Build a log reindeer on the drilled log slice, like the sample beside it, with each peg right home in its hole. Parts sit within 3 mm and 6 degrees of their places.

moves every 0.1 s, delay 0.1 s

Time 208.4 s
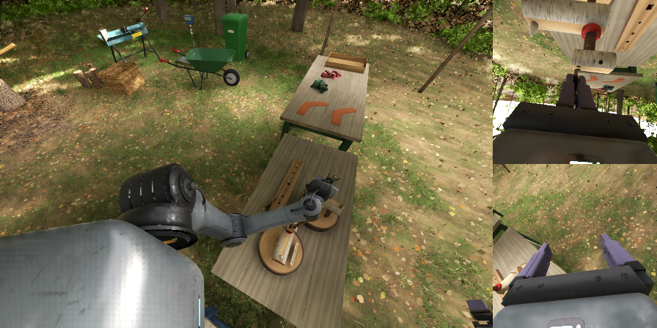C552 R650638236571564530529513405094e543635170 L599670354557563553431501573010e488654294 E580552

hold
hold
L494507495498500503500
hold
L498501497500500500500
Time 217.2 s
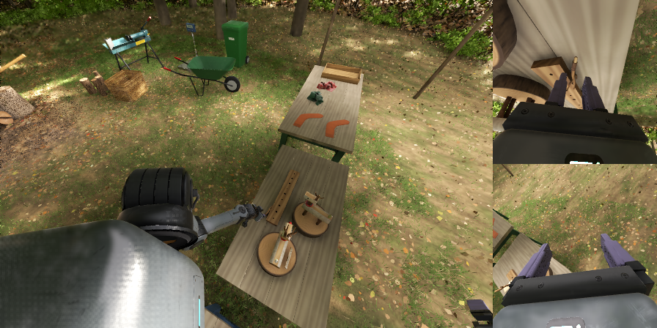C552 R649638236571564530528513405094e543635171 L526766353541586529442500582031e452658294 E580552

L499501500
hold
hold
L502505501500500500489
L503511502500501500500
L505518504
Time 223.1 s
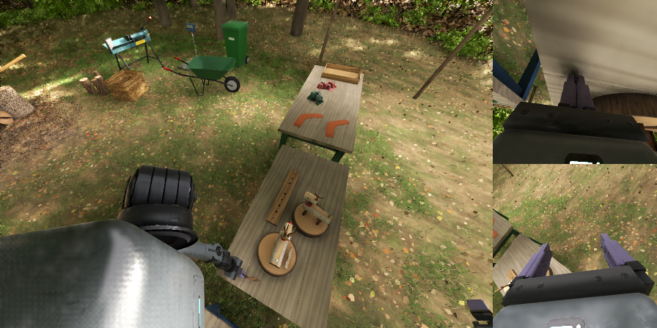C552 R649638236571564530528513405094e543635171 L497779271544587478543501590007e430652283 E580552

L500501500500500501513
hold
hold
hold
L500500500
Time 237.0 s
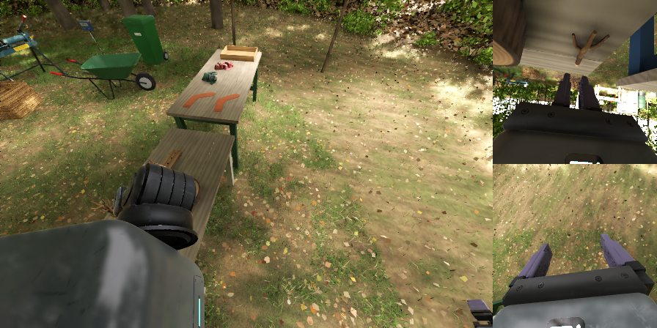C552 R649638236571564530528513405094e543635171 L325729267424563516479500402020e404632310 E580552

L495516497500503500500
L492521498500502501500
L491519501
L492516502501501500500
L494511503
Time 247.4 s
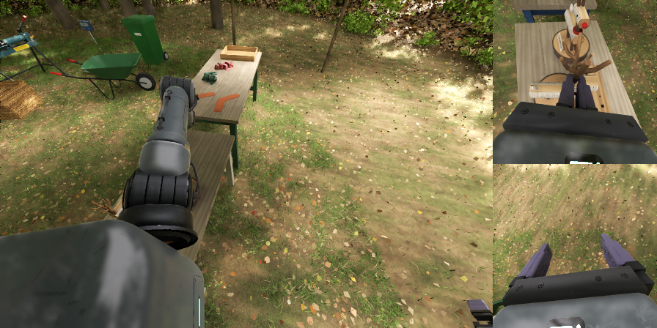C552 R649638236571564530528513405094e543635171 L391667382462565434414500550010e447570372 E580552

L500501499500498500500e494506498
L499502499500496500500e495508499
L501505499500495499500
L500507499499495499500
L500508499500496499500
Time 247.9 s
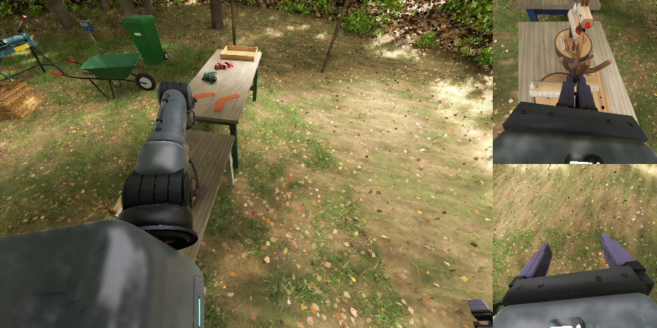C552 R649638236571564530528513405094e543635171 L391668382466565432411501545010e445575371 E580552

L500507499
L500506501500499500500
L500506500
L493505498498499501500e495522497
L495505499497500501500e499544494
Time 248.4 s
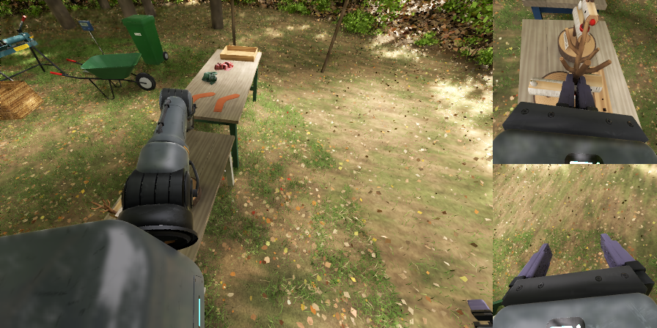C552 R650638236571564530528513405094e543635171 L390672382469565431409501542010e444582371 E580552

L503507500497500501500e505545493
L508506501497501501500e511527496
L504503501497501501500e509511499
Le504503500
hold
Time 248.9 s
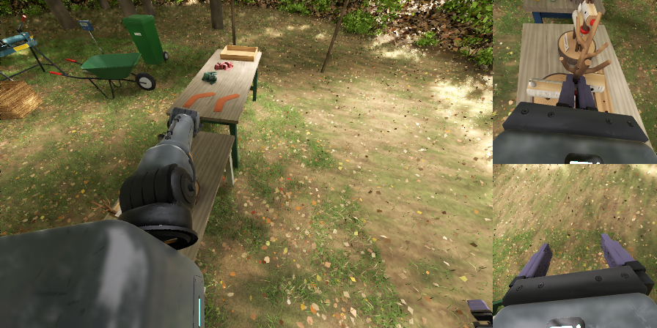C552 R650638236571564530528513405094e543635171 L391675382467561427410502543010e447595369 E580552

hold
L500499500500500500528
hold
hold
hold
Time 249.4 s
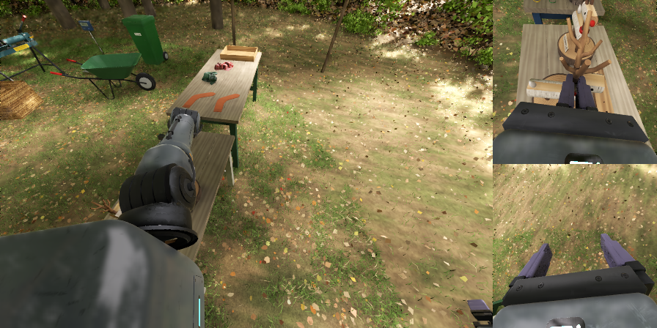C552 R649638236571564530528513405094e543635171 L391674382467561427409502542010e447595369 E580552

hold
hold
hold
hold
hold
L501500502
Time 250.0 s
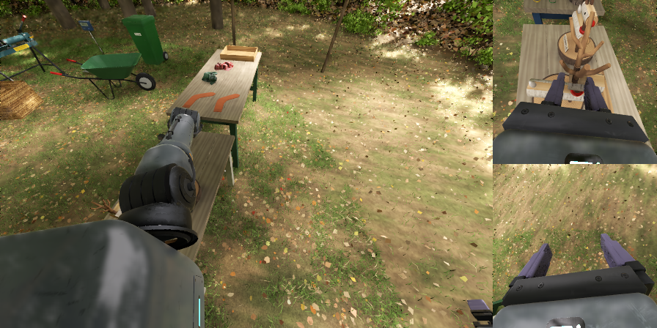C552 R649638236571564530528513405094e543635171 L391674382467561427409502542038e447595369 E580552

L502498506
L505496512
L507494519500501500500
L505494520498505500500
L498495515496510500500
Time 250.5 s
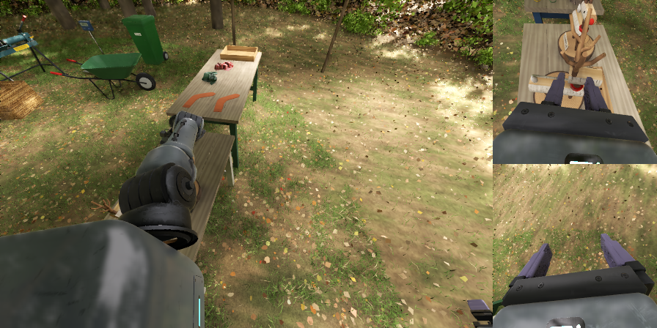C552 R649638236571564530528513405094e543635171 L393672389466560428410502544038e450601367 E580552

L491499508495514499500
L486503504494517498500
L484506503494518498500
L486509504495518498500
L488511506495518498500e502508497
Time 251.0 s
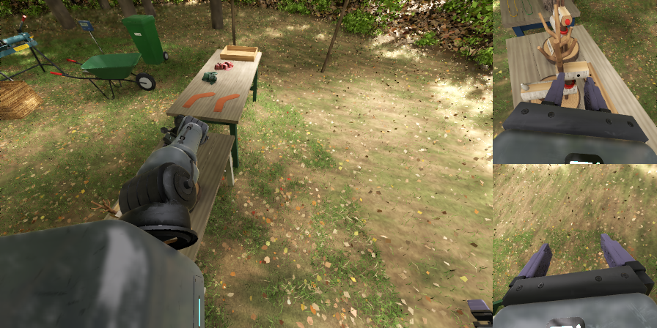C552 R649638236571564530528513405094e543635171 L387673392448554435427510567038e452603367 E580552

L490512507495518498500e501508497
L491513508495518497500
L494514510496518497500
L496515511496518497500
L499517512496519496500
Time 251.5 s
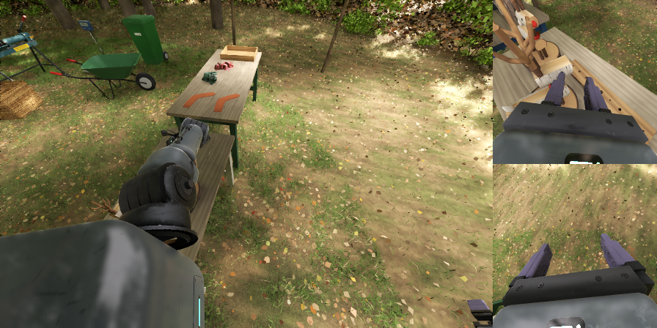C552 R649638236571564530528513405094e543635171 L382681397431553451454521587038e453604367 E580552

L501518513497519496500
L504518515498518496500
L507519515498518496500
L509520515499519496500
L512521515499519495500
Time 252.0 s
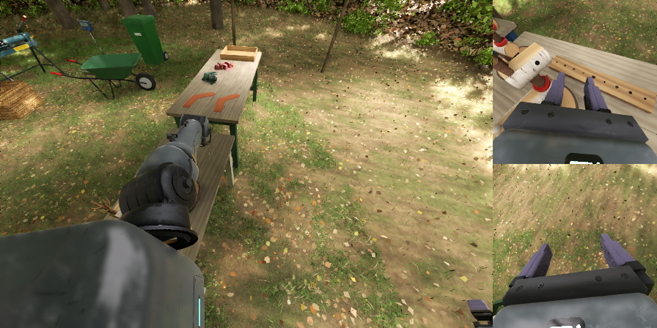C552 R649638236571564530528513405094e543635171 L384691404421556475489528595038e454599369 E580552

L515521516499518495500
L518521516500518495500
L520522516501518495500
L522521516502518495500
L526521515502519495500
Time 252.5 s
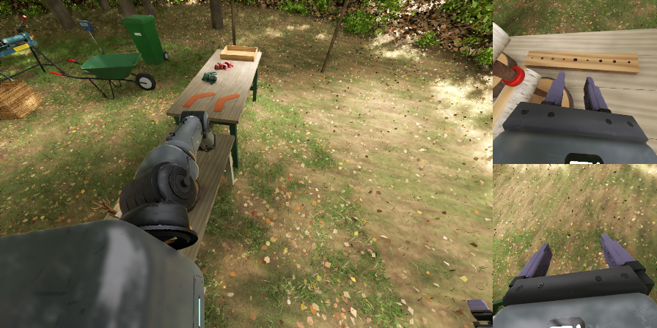C552 R649638236571564530528513405094e543635171 L393702413422563502525527593038e455597369 E580552

L530520515502519494500
L533519515503518494500
L535518514504517495500
L537517513505517495500
L540516513506518494500
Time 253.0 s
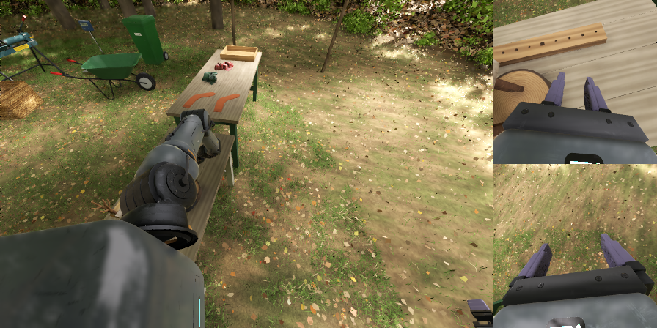C552 R649638236571564530528513405094e543635171 L411713422435569531557518580038e457596370 E580552

L543514512506517494500
L542514510506516494500
L539515508506514494500
L529515506505510496500
L517514503503506498500
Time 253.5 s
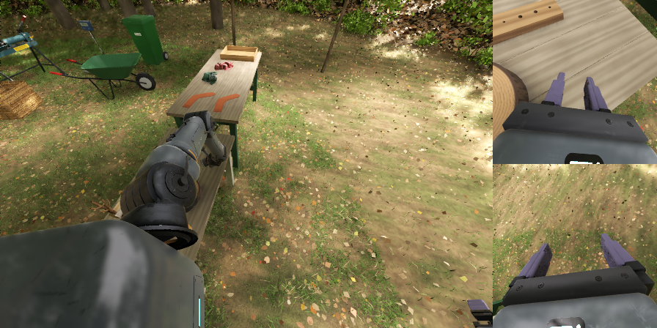C552 R649638236571564530528513405094e543635171 L433721427455570555579503561038e460600369 E580552

L507509501502503499500
L501503501
hold
L500500500
hold
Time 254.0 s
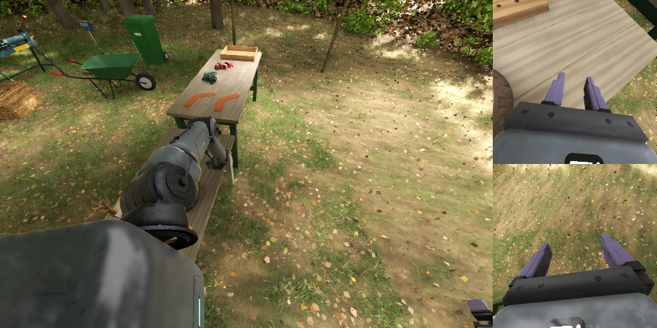C552 R649638236571564530528513405094e543635171 L436724428458569559582500558038e461602368 E580552

R500497500 L500498499
R500491500e500491500 L500491500e501491500
R500483500e500482500 L500482501e501482500
R500476500e500478500 L500476501e499476501
R500475500e501478501 L500475500e498474502
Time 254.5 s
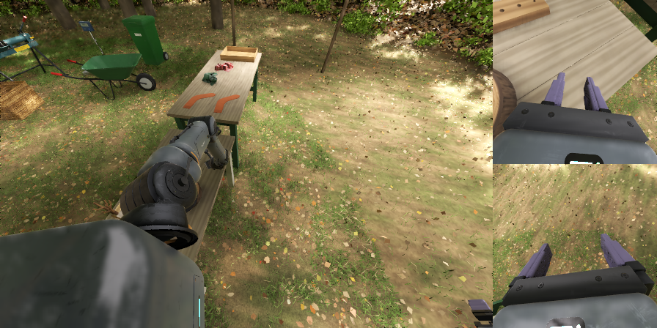C552 R649638236571564530529513405094e543633171 L436724428458569559582500558038e461600368 E580552

R500477500e501479501 L500477500e499477501
R500481500e500480500 L500481500e500480500
R500482500e500480500 L500482499e500481500
R500483500e500480499 L500482500e501482499
R500487500e498482498 L500487501e504488497
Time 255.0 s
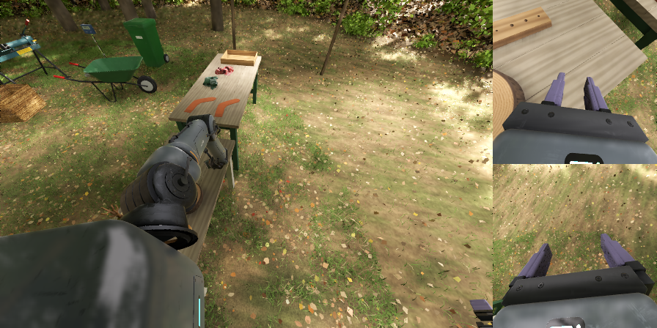C552 R649637236571564530528513405094e544633171 L436723428458569559582500558038e461600368 E580552

hold
L500500499
hold
hold
hold
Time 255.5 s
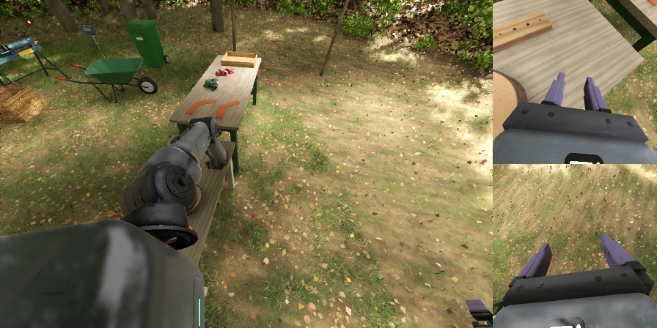C552 R649639236571564530528513405094e543635171 L436725428458569559582500558038e462603368 E580552

B499500500
B495502500
B489504500
B483507500
B476509500
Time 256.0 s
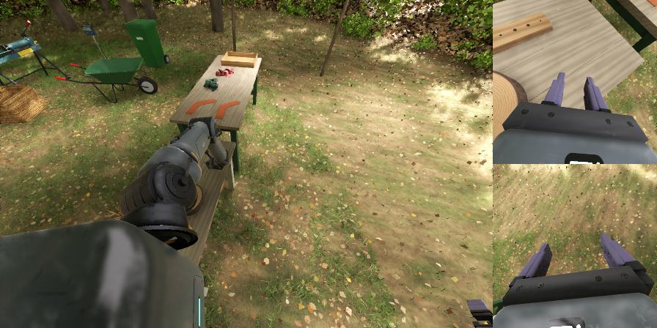C552 R650638236571564530529513405094e542635171 L436725428458569559582500558038e461603368 E580552

B470511500
B464514500
B458516500
B453518500
B449519499
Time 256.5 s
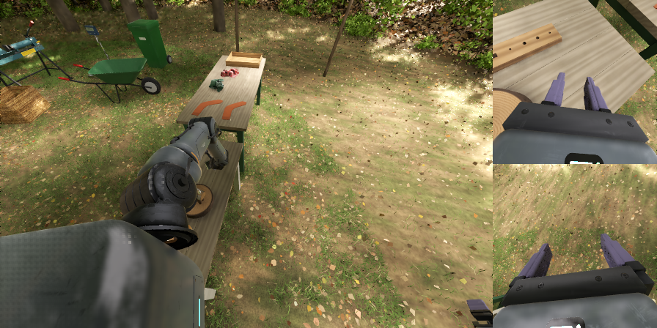C552 R649638236571564530529513405094e540635171 L436725428458569559582500558038e459603368 E580552

R500500500 B445521499
B441522500
B438523500
B436524500
B435525500
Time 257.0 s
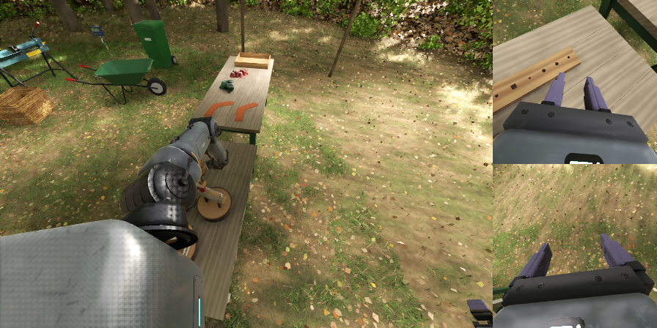C552 R649638236571564530528513405094e539635171 L436725428458569559582500558038e458603368 E580552

B434525500
B434525499
B434525499
B435525500
B438524500
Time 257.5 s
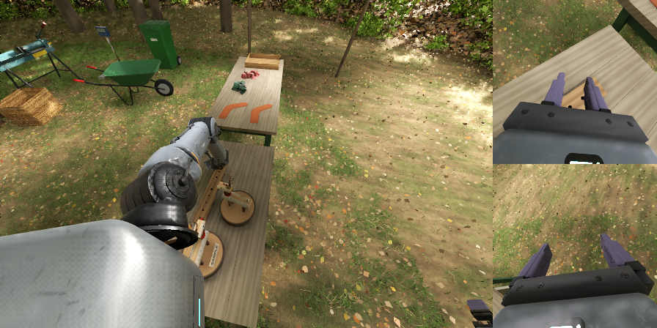C552 R649638236571564530528513405094e539635171 L436725428458569559582500558038e458603368 E580552

B440523500
B443522500
B447520500
B451518499
B456517499
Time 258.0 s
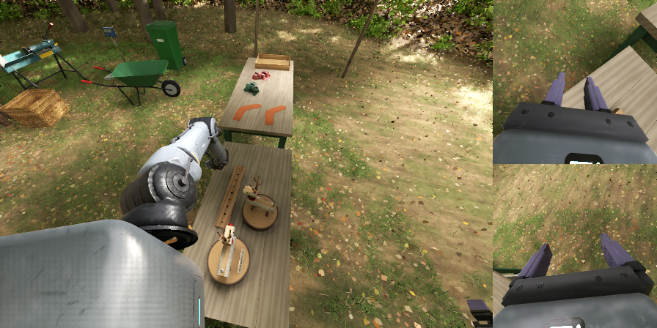C552 R649638236571564530528513405094e540635171 L436724428458569559582500558038e459603368 E580552

B461515500
B467513500
B473510500
B479508500
B485505500
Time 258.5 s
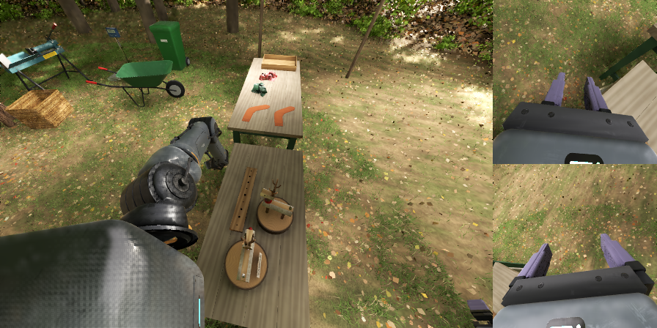C552 R649638236571564530528513405094e542635171 L436724428458569559582500558038e461603368 E580552

B492503500
hold
hold
hold
hold
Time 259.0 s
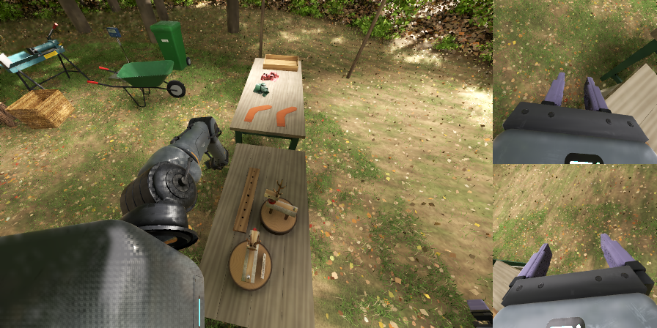C552 R650638236571564530528513405094e543635171 L436725428458569559582500558038e462603368 E580552

hold
hold
L506501496499503500540
L514503492499506500540
L526506486498510500540
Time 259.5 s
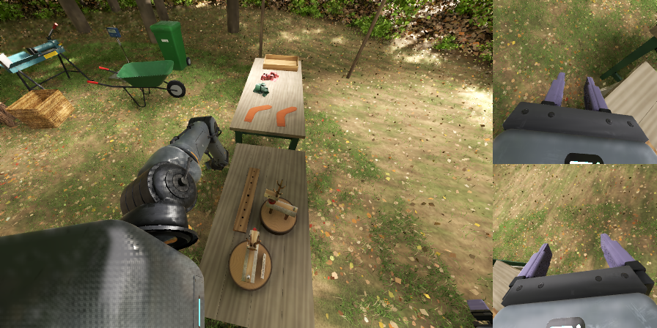C552 R649638236571564530528513405094e543635171 L439725426461570560584501554038e462602368 E580552

L536509479497514500540
L542511474497516500540
L544513472498517500540
L544513470498517499527
L544511469499516499500
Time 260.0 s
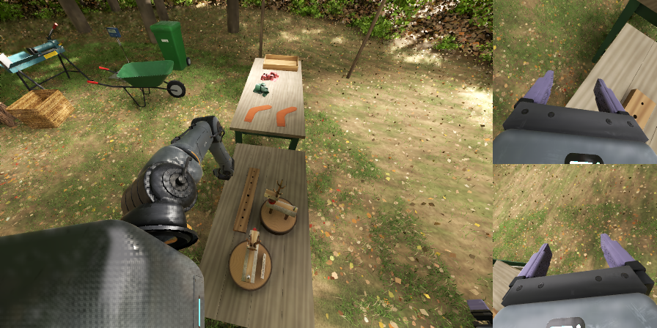C552 R650638236571564530528513405094e543635171 L462731413480573565596502527091e466602368 E580552

L543510468499516499500
L543509466500515499500
L541508465501515499500
L541507464501515499500
L540507463501514499500
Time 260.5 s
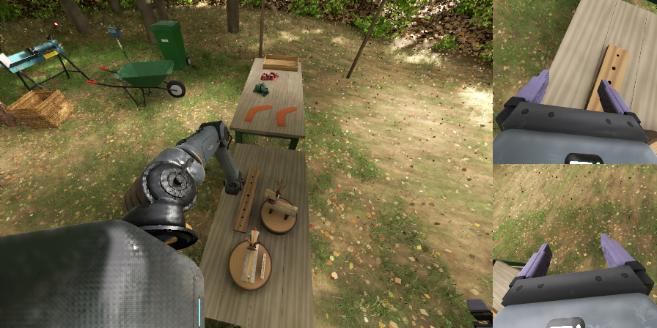C552 R649638236571564530528513405094e543635171 L485736394501573569600501498094e473607365 E580552

L538507463501513499500
L533510466502511499500
L527512472502509499500
L517512482501506499500
L508510492
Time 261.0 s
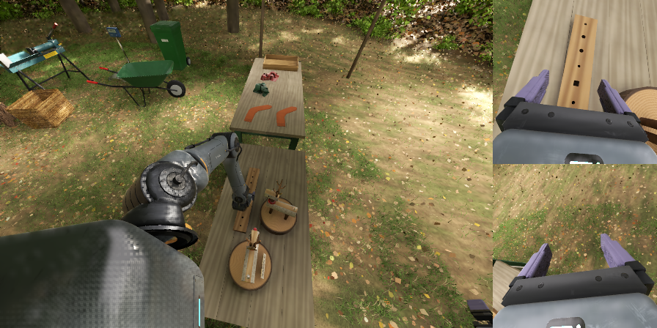C552 R650638236571564530528513405094e543635171 L502741378515571569598500479094e482615359 E580552

L502506497
hold
hold
hold
L501504503
L501510505
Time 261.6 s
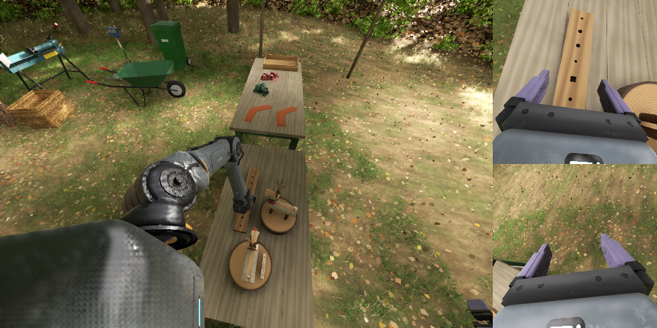C552 R649638236571564530528513405094e543635171 L502743377515571569598500479094e483617358 E580552

L502517506500501501500
L502522508
L502523507
L502521506
L501519504
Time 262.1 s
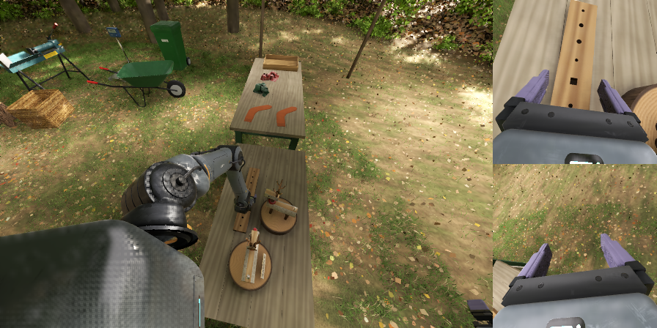C552 R649638236571564530528513405094e543635171 L504753381515571569598501478094e484626350 E580552

L500516503
L500511501
L501507501
L500504501
L500501500
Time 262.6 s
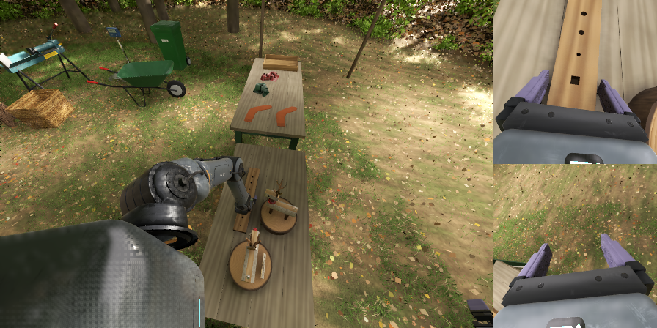C552 R649638236571564530528513405094e543635171 L504760382515571569598501478094e484632345 E580552

hold
hold
L500500500501500500460
L500500500501500500460
L500500500500500500460
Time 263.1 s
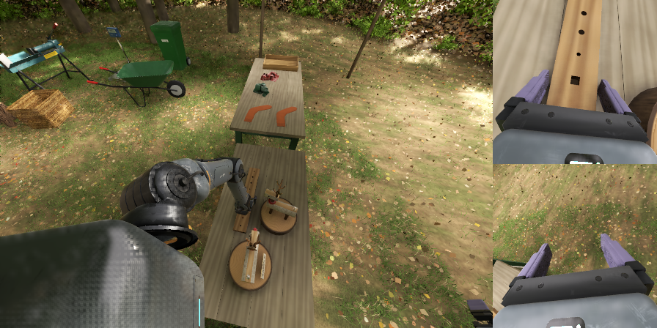C552 R649638236571564530528513405094e543635171 L504760382515570569598501478094e484632345 E580552

hold
L500500500500500500460
L500500501500500500490
L500500501500500500490
L500500501500500500490
hold
L500499501
L500498501
L500495501
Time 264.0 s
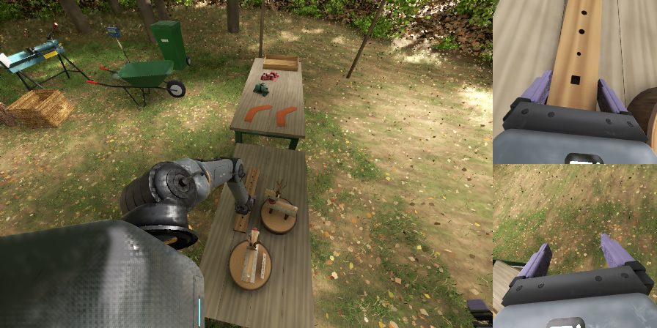C552 R649638236571564530528513405094e543635171 L504760382515571569598501478084e484631346 E580552

L500494500
L500496501500500499490
L501497500500500499490
L501497500501500500490
L500498500
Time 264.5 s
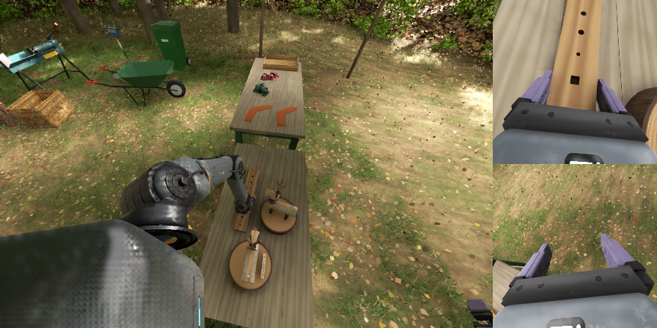C552 R649638236571564530528513405094e543635171 L504758382515571569598501478082e484630347 E580552

L500499500500500500500
L500498500
hold
hold
hold
L499496500
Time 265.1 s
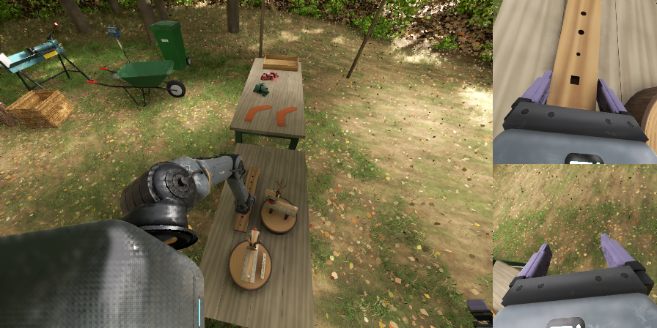C552 R649638236571564530528513405094e543635171 L504758382515571569598501478082e484629348 E580552

L499492500
L498487501e502489509
L498482501
L497478501
L496474501
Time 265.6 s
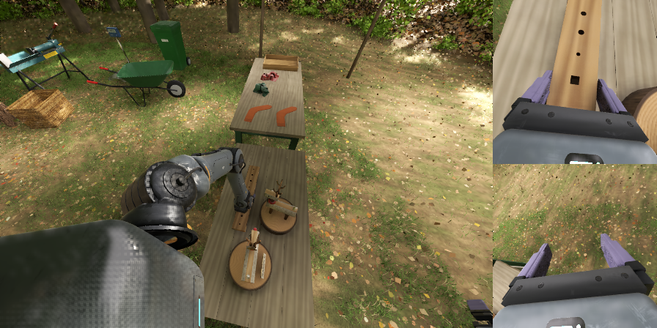C552 R650638236571564530528513405094e543635171 L503750382515571569598500478082e484622354 E580552

L494470501e488475521
L493466502e484473522
L492464502e481471521
L492463502e476470520
L493462502e475470517
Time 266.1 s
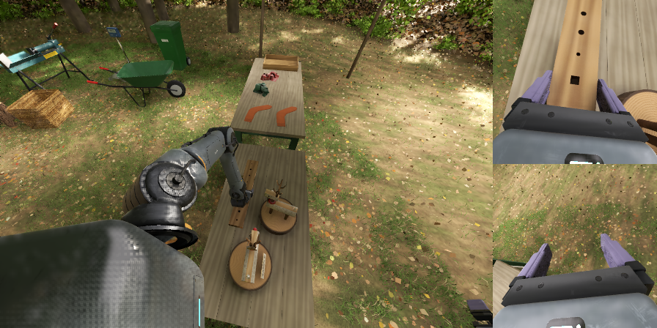C552 R649638236571564530529513405094e543635171 L499732382515571569597501478082e474606365 E580552

L493462502e474471514
L495461502e471471512
L497461502
L499461502
L500461501
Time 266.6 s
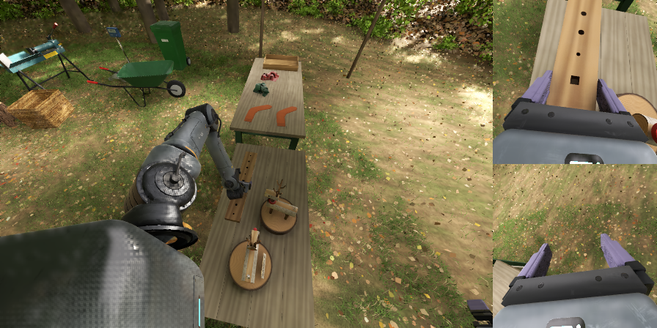C552 R649638236571564530529513405094e543635171 L496711383515571569597500478082e459590371 E580552

L500461500
L500461501
L500461501
L500462501
L500464500
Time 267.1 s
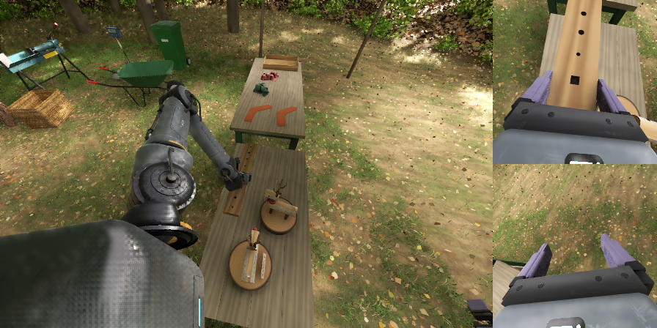C552 R649638236571564530529513405094e543635171 L496689383515571569597501478082e443576371 E580552

L501466500
L501474501
L500483501
L500492500
hold
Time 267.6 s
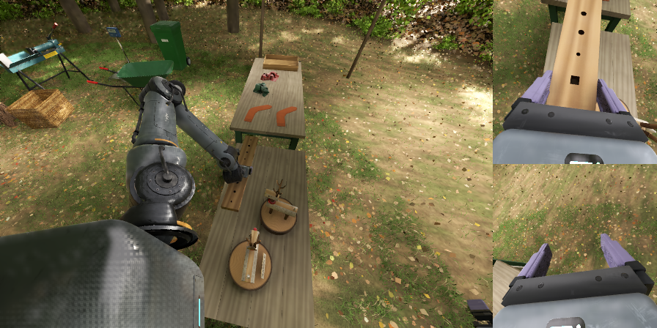C552 R649638236571564530529513405094e543635171 L496678383515571569597501478082e435571369 E580552

hold
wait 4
L501499501
hold
hold
hold
